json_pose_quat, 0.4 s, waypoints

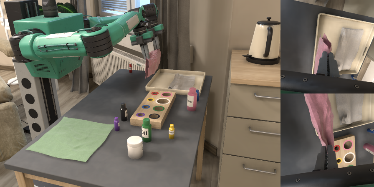R 548 60 992, 23 -1 -97, 97 -2 23, 3. L 552 264 994, 22 -1 -98, 98 -2 22, 2. Base. Camera 917 -1161 1355, -29 87 -41, 95 30 -4
{"right": {"position": [0.548, 0.060, 0.992], "rotation": [0.084, 0.710, 0.694, 0.080], "gripper": 0.003}, "left": {"position": [0.552, 0.264, 0.994], "rotation": [0.079, 0.712, 0.694, 0.076], "gripper": 0.002}, "base": [0.000, 0.000, 0.000]}

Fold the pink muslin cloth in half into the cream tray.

{"right": {"position": [0.608, 0.084, 0.989], "rotation": [0.112, 0.701, 0.695, 0.114], "gripper": 0.005}, "left": {"position": [0.609, 0.289, 0.990], "rotation": [0.108, 0.704, 0.693, 0.109]}}
